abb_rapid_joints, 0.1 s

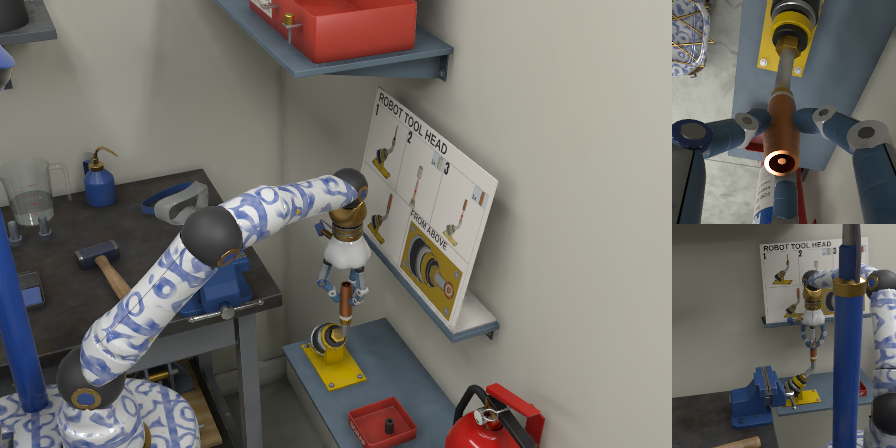R joints 14 36 45 78 -26 76 43, 564 130 234, 1 0 -100, 98 -20 1, 20, tips 0 -20 146, 16 7 146, -14 10 146. Torso joints 494. Camera 128 -1065 1212, 27 80 -54, 95 -32 1
MoveAbsJ [13.8,36.2,45.3,78.1,-25.9,75.6,43.3], vmax, fine, tool0;
g_MoveTo 19.9;
Set_thumb [0.0,-19.7,146.2];
Set_index [15.6,7.3,145.8];
Set_middle [-13.8,9.9,146.2];
Set_torso [494.2];

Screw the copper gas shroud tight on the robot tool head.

MoveAbsJ [12.9,35.6,43.7,78.3,-24.8,75.2,49.2], vmax, fine, tool0;
g_MoveTo 4.8;
Set_thumb [0.0,-1.4,136.9];
Set_index [-8.4,2.3,132.8];
Set_middle [5.2,-13.1,129.2];
